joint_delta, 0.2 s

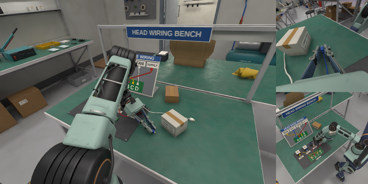R joints -18 71 20 80 -51 94 -12, 437 53 826, -25 -84 -48, -96 27 2, 16. Torso joints 371. Base. Camera -6 -178 1408, 69 46 -56, 51 -86 -8

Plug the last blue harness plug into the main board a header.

R500500500500500500500485 B500500500
